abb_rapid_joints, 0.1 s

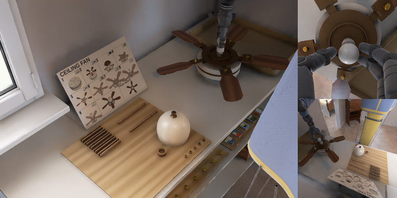R joints 80 45 -90 78 -80 -6 165, 863 -397 1014, 1 2 -100, 74 -67 0, 46, tips 0 -35 177, 15 34 178, -15 34 179. Torso joints 916. Base. Camera -250 747 1996, 64 -39 -66, -55 -84 -3
MoveAbsJ [79.7,44.9,-89.9,77.9,-80.4,-5.6,164.7], vmax, fine, tool0;
g_MoveTo 46.4;
Set_thumb [0.0,-35.2,176.8];
Set_index [15.2,33.6,178.3];
Set_middle [-15.2,33.9,178.7];
Set_torso [915.8];
Set_base [0.0,0.0,0.0];

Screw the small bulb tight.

MoveAbsJ [81.5,44.9,-93.1,78.1,-79.0,-3.7,149.2], vmax, fine, tool0;
g_MoveTo 46.3;
Set_thumb [0.0,-35.1,176.8];
Set_index [15.2,34.0,178.3];
Set_middle [-15.2,34.0,178.6];
